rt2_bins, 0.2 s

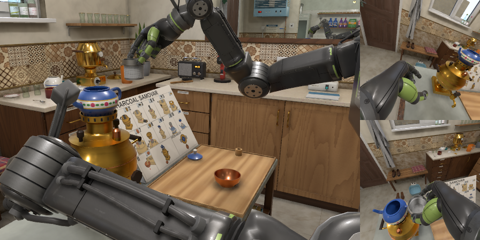R 642 -98 1194, 40 49 -77, 76 -64 -1, 36, tips 15 12 124, 15 81 125, 6 45 63, -10 43 56, -22 42 51. L 593 296 1034, 7 -81 -58, -100 -9 0, 24, tips 15 -20 124, 15 -74 125, 7 -44 74, -10 -40 66, -22 -39 59. Base. Camera 250 688 1279, 30 -91 -28, -95 -32 0

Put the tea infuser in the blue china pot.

0 147 156 142 129 128 132 200 128 128 128 128 128 128 128 128 128 128 128 128 128 128 128 128 128 128 128 128 128 190 128 128 128 128 128 128 128 128 128 128 128 128 128 128 128 128 128 128
